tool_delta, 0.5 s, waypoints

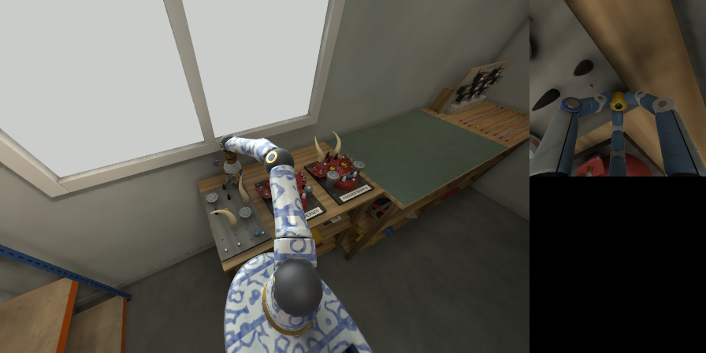R -164 721 658, 0 100 1, 63 -1 78, 21, tips 0 -17 146, 17 10 146, -17 10 146. Base. Camera 1612, 0 72 69, 100 0 0

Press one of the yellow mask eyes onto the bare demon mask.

R472510378501500486485t500511495i486492493m513493494
